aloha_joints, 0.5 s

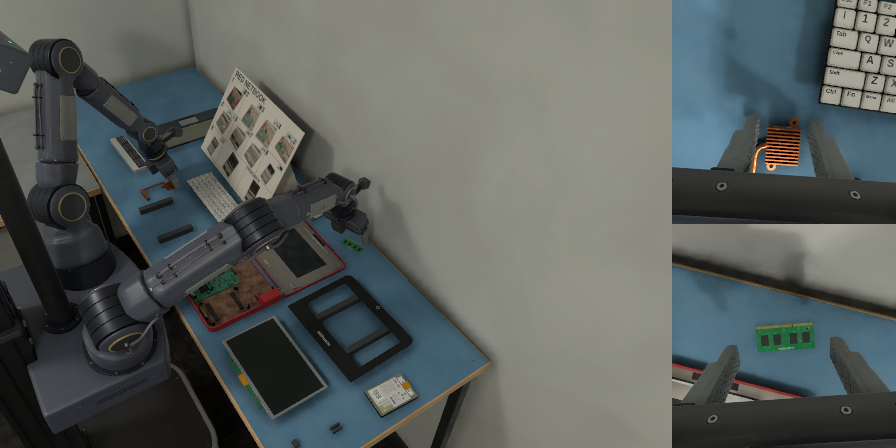R joints 0 61 14 55 -34 51 1, 710 -128 59, 33 12 -93, 33 -94 0, 82. L joints 22 21 -9 120 -19 16 -12, 401 384 15, 29 1 -96, 7 -100 1, 44. Torso joints 480. Base. Camera -8 -1016 1160, 44 58 -68, 83 -56 5
[0.392, 0.358, -0.163, 2.086, -0.336, 0.275, -0.208, 0.40, -0.004, 1.059, 0.243, 0.954, -0.595, 0.885, 0.012, 0.74, 0.480, 0.000, 0.000, 0.000]

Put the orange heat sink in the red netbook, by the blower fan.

[0.394, 0.357, -0.162, 2.087, -0.335, 0.276, -0.209, 0.20, -0.004, 1.060, 0.243, 0.954, -0.595, 0.885, 0.012, 0.74, 0.480, 0.000, 0.000, 0.000]
